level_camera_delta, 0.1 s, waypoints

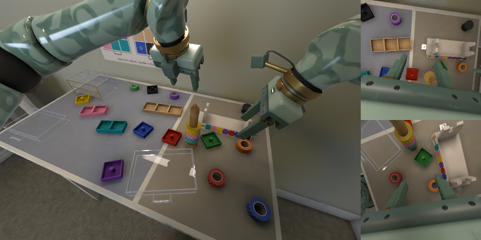R 168 259 243, -36 92 15, 41 1 91, 61. L 12 203 357, 20 90 38, 88 0 -47, 60. Base. Head 8 45. Camera 390, 0 70 71, 100 0 0

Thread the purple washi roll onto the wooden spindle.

R500500499 L468576629498499501500 B500500500 E501500
